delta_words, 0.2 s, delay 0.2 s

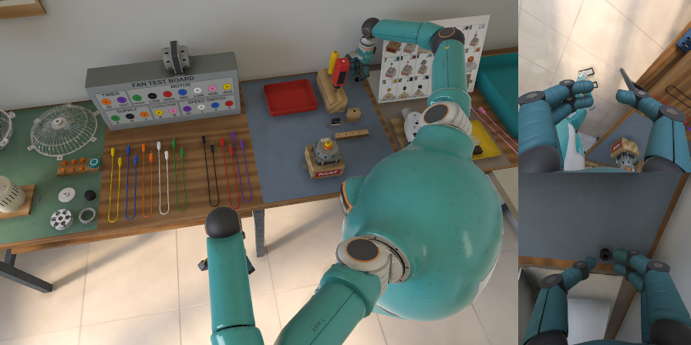R 422 1032 1127, 4 100 4, -33 -2 94, 22, tips 0 -20 145, 12 19 146, -12 19 146. L -74 865 264, 1 100 0, -63 1 78, 28, tips 0 23 129, 12 -22 130, -12 -22 130. Base. Camera 1068, -1 85 52, 100 1 0

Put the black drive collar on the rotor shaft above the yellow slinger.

R right 1 down 19 away 1 close 5t500502500i500498500m500498500 L right 0 open 1t500500500i500500500m500500501 B500500500
